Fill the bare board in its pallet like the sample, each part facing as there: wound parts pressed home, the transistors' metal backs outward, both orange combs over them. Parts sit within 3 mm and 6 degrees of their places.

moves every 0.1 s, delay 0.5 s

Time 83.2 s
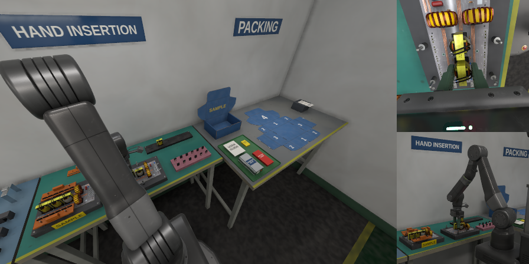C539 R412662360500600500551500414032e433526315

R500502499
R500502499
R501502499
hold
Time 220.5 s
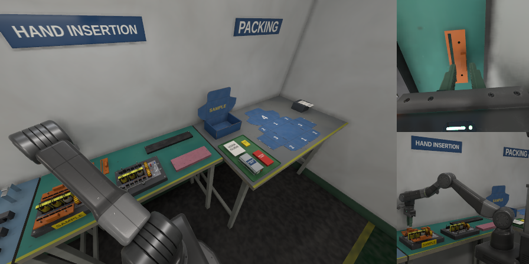C539 R325666384500600500449500586025e389570326

R500512500
R501511499
R501508499
R501504500
hold
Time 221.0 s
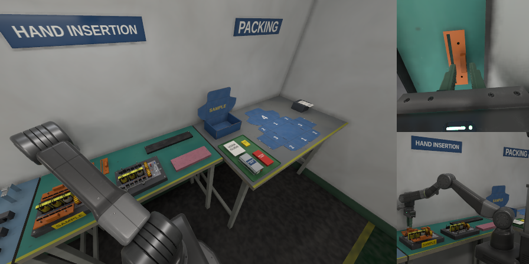C539 R325669384500600500450500586025e387573327

hold
R501499500500500500475
hold
hold
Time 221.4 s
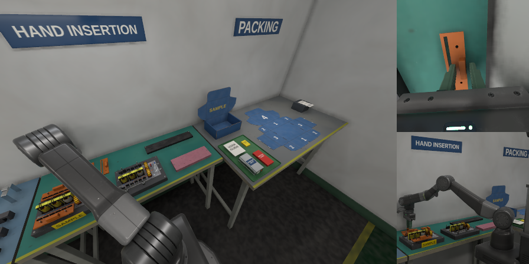C539 R325674384500600500450500587025e387575327

hold
hold
hold
R502498499
R502493499
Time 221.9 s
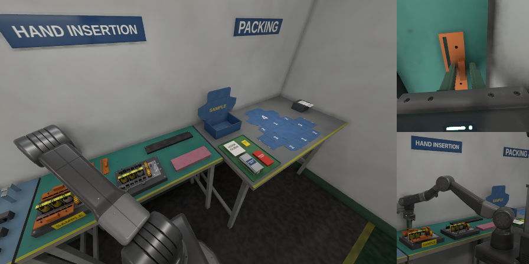C539 R325674384500600500450500587025e386575327

R503486500
R509478499
R519474498
R533473498
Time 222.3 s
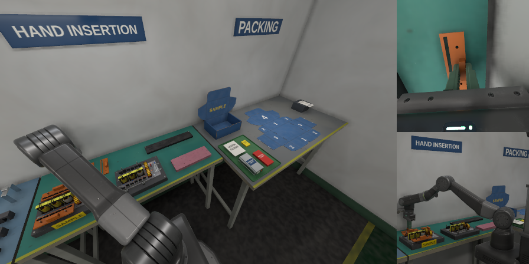C539 R325674384500600500450500587011e387575327

R544475497
R550478496
R553482496
R553485496
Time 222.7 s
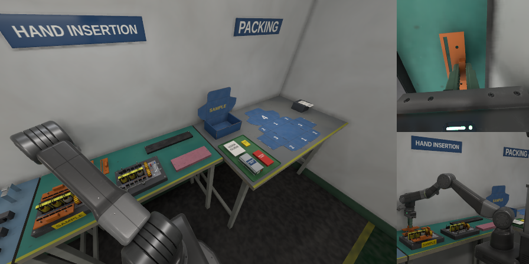C539 R329667383500600500450500587011e390568326

R553487496
R554488496
R554488496
R554489496500499500500
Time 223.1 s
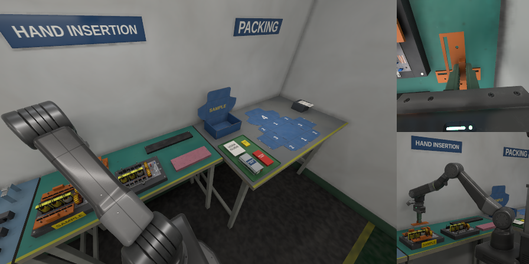C539 R349657382500600500450500587011e403550324

R554491496
R553493496
R550496496
R542501497
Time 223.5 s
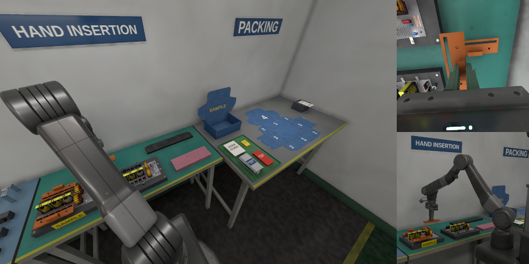C539 R371652380500600500450500587011e417537321

R532505498
R518508498
R507508499
R501505499
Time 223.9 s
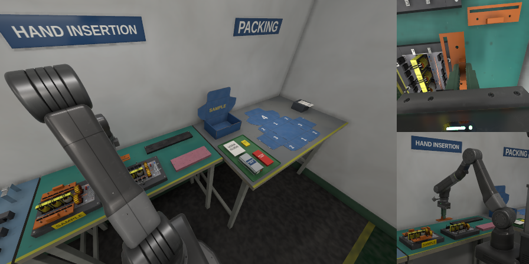C539 R394650378499600500449499586011e429529319

hold
hold
hold
hold
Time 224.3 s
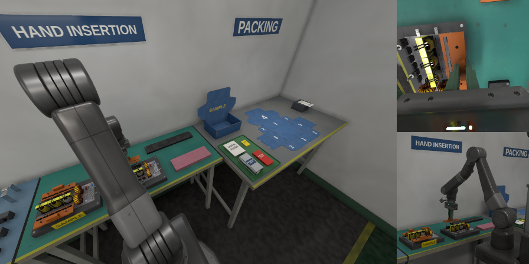C539 R403653378500600500449500586011e432528320

hold
R500500499
hold
hold
R500499500
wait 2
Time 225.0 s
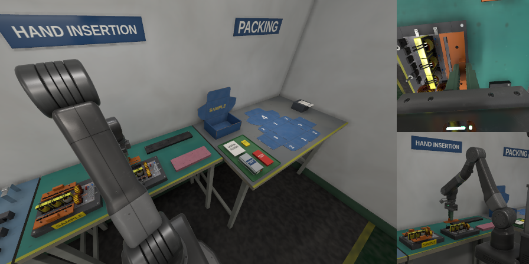C539 R402653378500600500449500586011e432528320

R501501499
R501503499
R501504499
R501505499
R501505499
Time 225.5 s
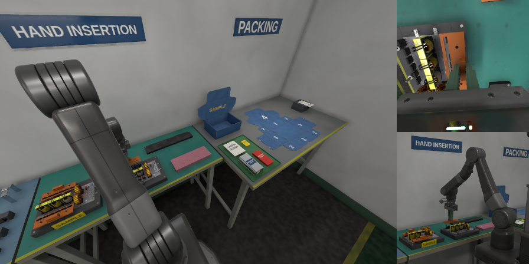C539 R402654378500600500449500586011e432528320

R501505499
R500505499
R500505500
R501505500
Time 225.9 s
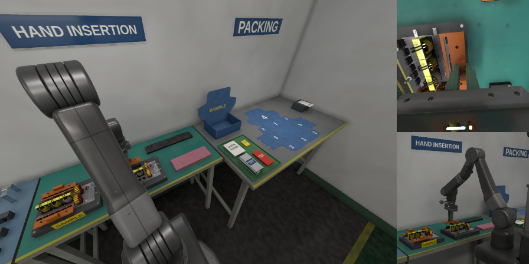C539 R402655378500600500449500586011e431529321

R501505499
R501505499
R501505499
R500505500
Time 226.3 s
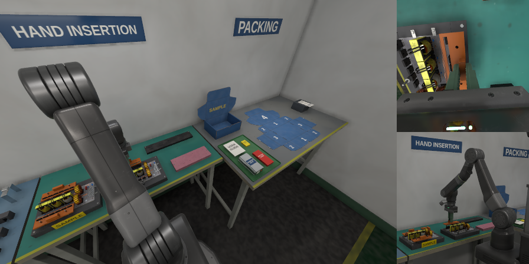C539 R402658378500600500449500586011e430530322

R500505500
R500504499
R501503499
hold
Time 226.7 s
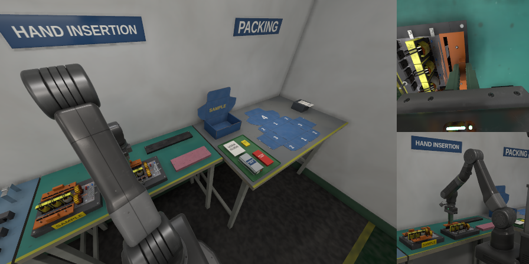C539 R402660378500600500449500586011e429531323

hold
hold
R500500500500500500510
R500500500500500500508
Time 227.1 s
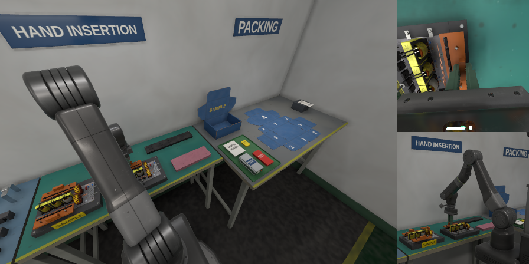C539 R402662378500600500449500586011e428532324

hold
hold
hold
R501500499
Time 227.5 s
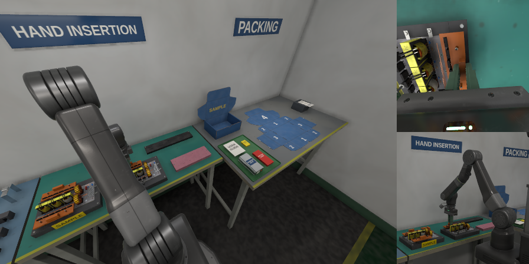C539 R402663378500600500449500586011e428533324

R501497499
R501491499
R499483499500501500500
R496475500500505500500
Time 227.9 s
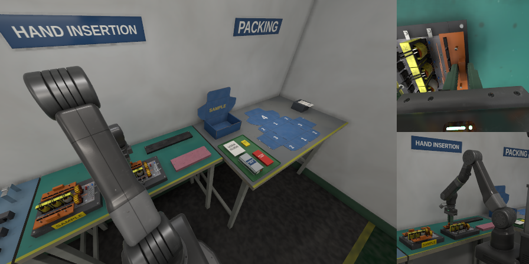C539 R402663378500600500449500586019e428533325

R489472502500513500500
R477477505500525500500
R468486507500534500507
R465493508500538500500
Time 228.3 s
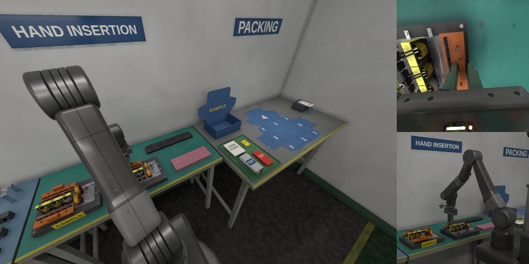C539 R402660378500600500450500586019e429531323

R466498508500539500500
R466501507500539500500
R466503507500538501500
R466506507500538501500
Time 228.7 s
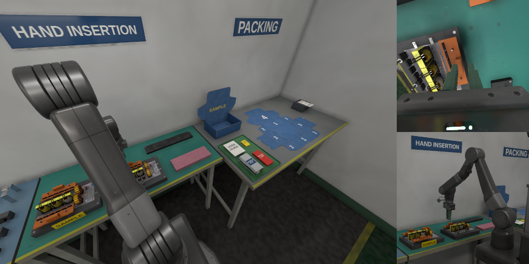C539 R393650380500600500482500598019e428530320

R466511507500538500500
R467517507500538500500
R471523506500533501500
R481527504500522501500
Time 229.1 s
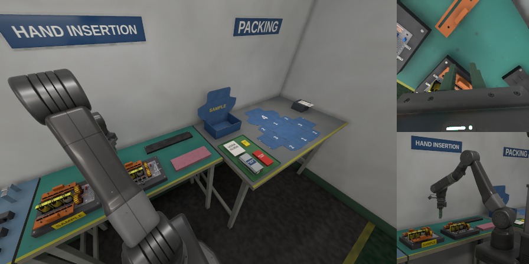C539 R380650383501600500532500595026e420536323

R491525502501512501500
R497518501
R500510500500501500500
hold
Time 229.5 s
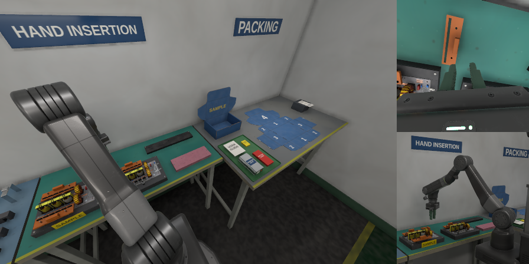C539 R365656387501600500578500563026e410546327

hold
hold
hold
hold
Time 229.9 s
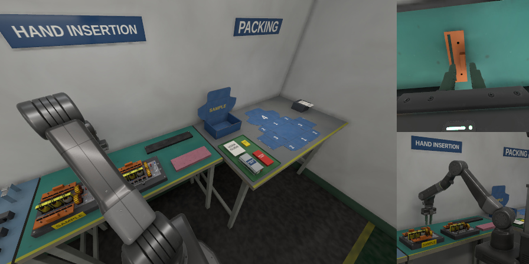C539 R361666388500600500587500550026e406551329

R501505499
R501510499
R501513499
R501513500
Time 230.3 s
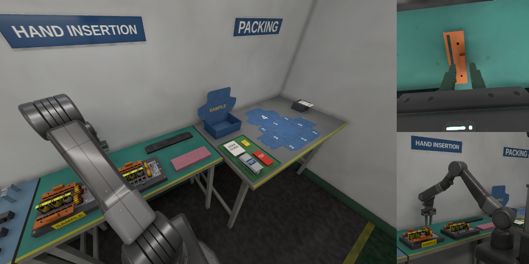C539 R361666388500600500587500550026e406551330

R501511500
R501508500
R501504499
R501502499
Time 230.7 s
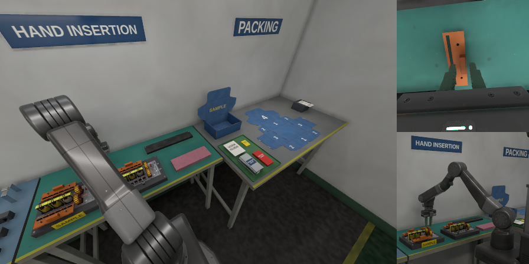C539 R361670388500600500587500550026e405553330

hold
R501500500500500500474
R501499500
hold
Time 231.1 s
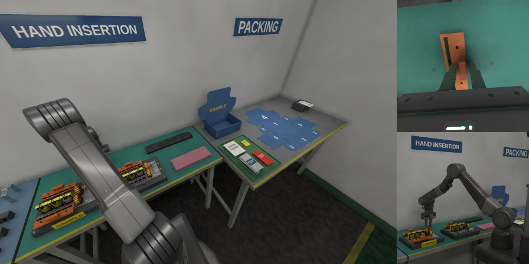C539 R361674388500600500587500550026e404555331

hold
hold
hold
R501498499
R501493499
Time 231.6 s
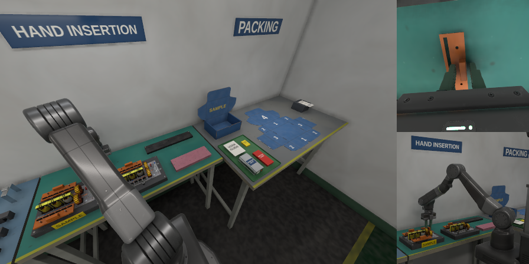C539 R361674388500600500587500550011e403555332

R501486499
R502476499
R504468498500502501500
R511460493500508500500
R519456487500514500500
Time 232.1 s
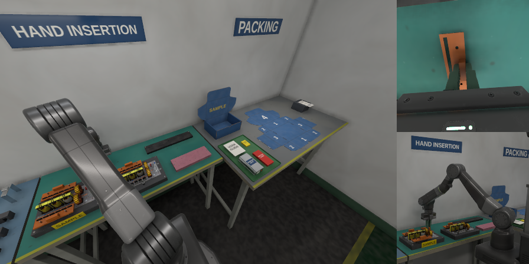C539 R361674388500600500587500550011e404555331

R528460480500520500500
R535469476500525500500
R539477473500528500500
R542482472500529500500
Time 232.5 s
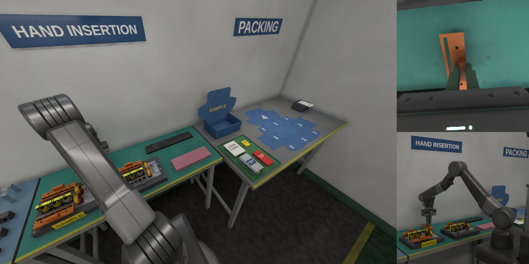C539 R362663387500600500588500547011e409547327

R544486471499530500500
R544490470499531500500
R544493469500532499500
R544495469500532499500
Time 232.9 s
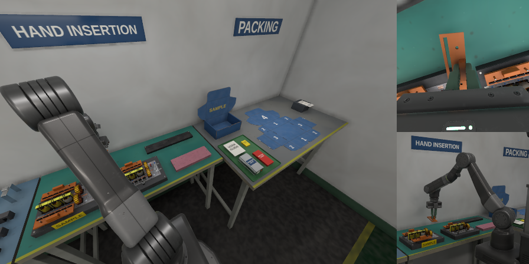C539 R374648378500600500599500517011e422532317

R544498469500532500500
R544501470500531500500
R542507471499530500500
R538513474499528500500
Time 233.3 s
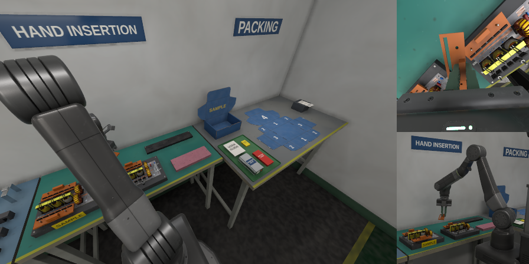C539 R393643365499600500596501471011e435522307

R528519481500520500500
R516522488500512499500
R507519494500506499500
R503512498
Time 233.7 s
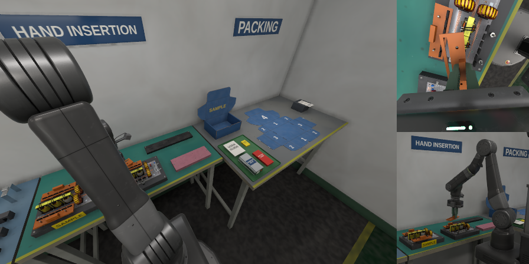C539 R411643352500600500572501431011e447516298

R501506500
hold
hold
hold
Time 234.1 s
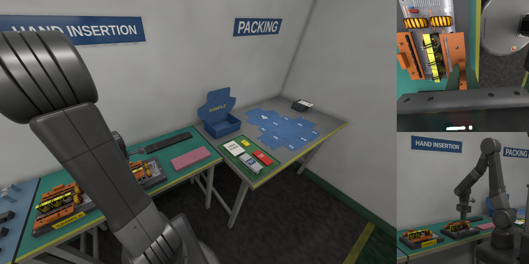C539 R422651345500600500551500414011e446516299

hold
R501501500
R501503500
R501505500
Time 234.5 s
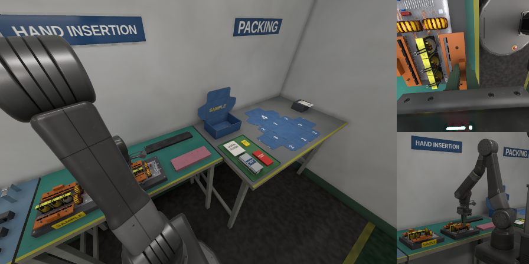C539 R422654345500600500550500414011e445517300

R500505500
R500505500
R500505499
R501505499
R501505500
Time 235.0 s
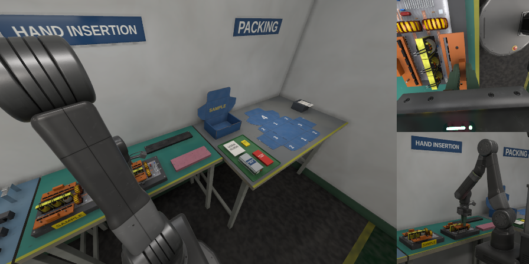C539 R422654345500600500551500414011e444518301

R500505500
R500505500
R500505499
R501505500
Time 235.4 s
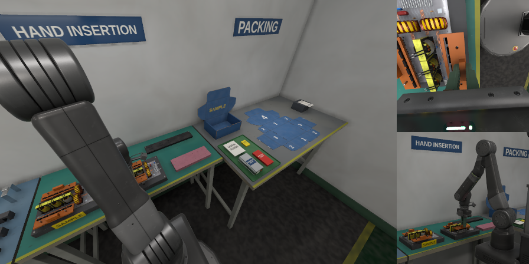C539 R422657345500600500551500414011e442518303

R501505500
R500505499
R500505499
R500504500
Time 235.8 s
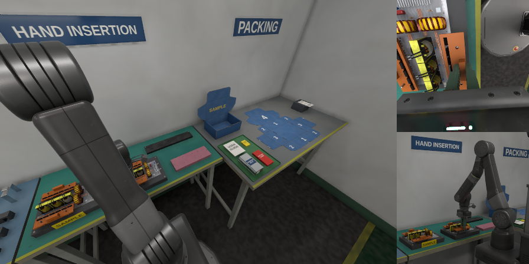C539 R422659345500600500551500414011e440520305

hold
hold
hold
hold
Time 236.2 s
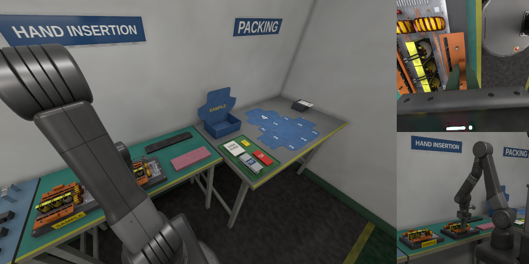C539 R422662345500600500551500414011e438521307

R501500499500500500510
R501500499500500500508
hold
R500500500
R500497500
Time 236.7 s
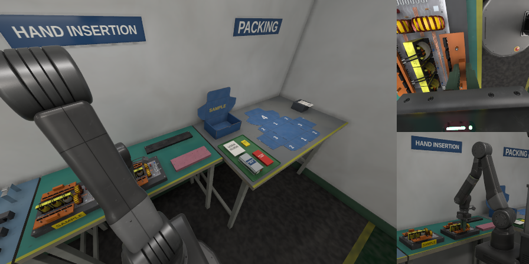C539 R422663345500600500551500414011e438521307

R501492500
R501485500
R500478500
R499471501
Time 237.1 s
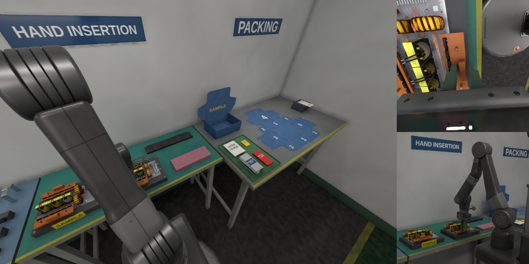C539 R422663345500600500551500414021e438521307

R498464503
R496462507500500500540
R492464513500500500540
R490470517500500500540
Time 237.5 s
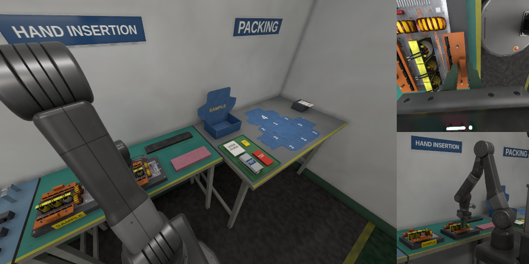C539 R422657345500600500551500414019e443518303

R490478517500500500540
R492486513500500500540
R494492509500500500540
R497496505500500500540
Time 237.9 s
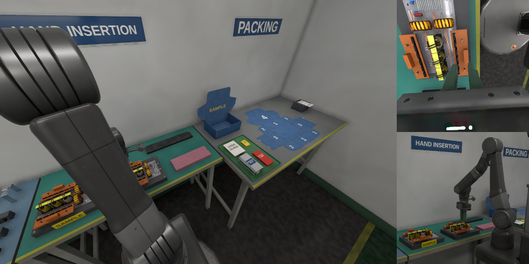C539 R420641348500600500551500414027e452514295

R499498502500500500530
hold
hold
hold
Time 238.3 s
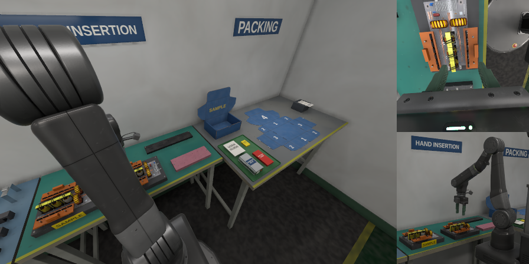C539 R416634354500600500551500414080e452514295

hold
hold
hold
hold
